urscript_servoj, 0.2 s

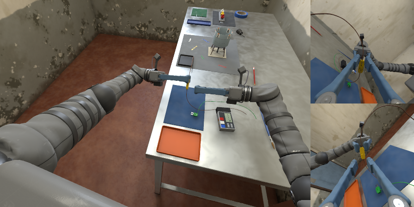R joints 43 14 -30 62 -100 87 -66, 624 21 927, 0 98 -21, 78 -13 -61, 28. L joints 58 14 -53 18 -64 115 -111, 654 83 945, -2 -98 19, -78 13 61, 14. Camera 93 27 1423, 61 22 -76, 34 -94 0
servoj([0.7476, 0.2475, -0.5318, 1.0870, -1.7424, 1.5178, -1.1594]) # right
rq_move(197) # right
servoj([1.0048, 0.2466, -0.9294, 0.3190, -1.1199, 2.0154, -1.9428]) # left
rq_move(225) # left

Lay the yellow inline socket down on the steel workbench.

servoj([0.6992, 0.3530, -0.5015, 1.2366, -1.7169, 1.5485, -1.1019]) # right
rq_move(114) # right
servoj([0.9953, 0.2913, -0.9243, 0.4284, -1.1225, 1.9139, -1.8657]) # left
rq_move(255) # left
